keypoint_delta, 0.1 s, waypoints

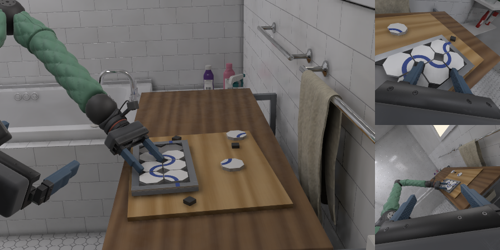R -223 253 584, 29 10 95, 86 41 -30, 110. L -119 517 1081, 64 55 -54, -64 0 -77, 67. Base. Camera 1404, -1 36 93, 100 4 0

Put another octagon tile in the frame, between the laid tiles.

R500500500500500500500500500 L501496500500501500500500500 B500500500
